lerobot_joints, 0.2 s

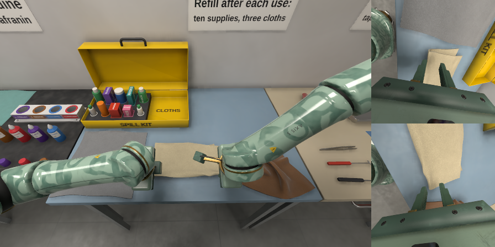R joints 105 22 -134 129 -154 74 11, 371 -118 64, 36 0 -93, 93 1 36, 31. L joints 49 34 -76 129 73 -123 35, 366 111 64, 37 0 -93, 93 1 37, 32. Torso joints 380. Base. Head 0 49. Camera 129 0 564, 66 0 -75, 0 -100 0
{"right_j1.pos": 104.6, "right_j2.pos": 21.6, "right_j3.pos": -134.4, "right_j4.pos": 128.7, "right_j5.pos": -153.6, "right_j6.pos": 74.0, "right_j7.pos": 11.4, "right_grip.pos": 29, "left_j1.pos": 49.2, "left_j2.pos": 34.2, "left_j3.pos": -76.2, "left_j4.pos": 129.0, "left_j5.pos": 72.9, "left_j6.pos": -123.3, "left_j7.pos": 35.3, "left_grip.pos": 29, "t1.pos": 379.8, "forward.pos": 0.0, "left.pos": 0.0, "turn_left.pos": 0.0, "pan.pos": -0.1, "tilt.pos": 48.7}

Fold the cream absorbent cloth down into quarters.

{"right_j1.pos": 110.2, "right_j2.pos": 27.2, "right_j3.pos": -132.5, "right_j4.pos": 126.9, "right_j5.pos": -136.0, "right_j6.pos": 67.0, "right_j7.pos": -1.1, "right_grip.pos": 32, "left_j1.pos": 54.8, "left_j2.pos": 36.1, "left_j3.pos": -72.1, "left_j4.pos": 127.2, "left_j5.pos": 88.6, "left_j6.pos": -124.7, "left_j7.pos": 33.7, "left_grip.pos": 32, "t1.pos": 379.9, "forward.pos": 0.0, "left.pos": 0.0, "turn_left.pos": 0.0, "pan.pos": -0.2, "tilt.pos": 48.7}
